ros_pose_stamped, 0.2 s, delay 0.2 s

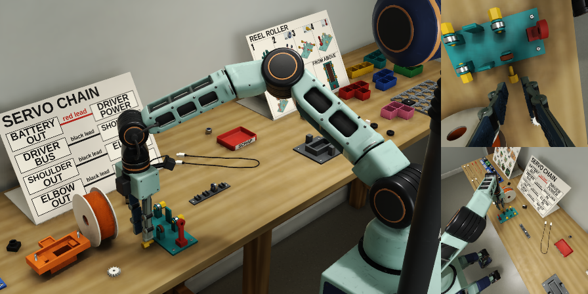R 549 269 61, -1 -1 -100, -100 6 1, 27. Camera -405 972 995, 60 -61 -51, -71 -70 0
pose: {position: {x: 0.5491, y: 0.2690, z: 0.0607}, orientation: {x: 0.685, y: -0.728, z: -0.002, w: 0.009}}
gripper: {position: 0.0266}

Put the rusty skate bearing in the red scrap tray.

pose: {position: {x: 0.5452, y: 0.2210, z: 0.0745}, orientation: {x: 0.685, y: -0.728, z: -0.002, w: 0.010}}
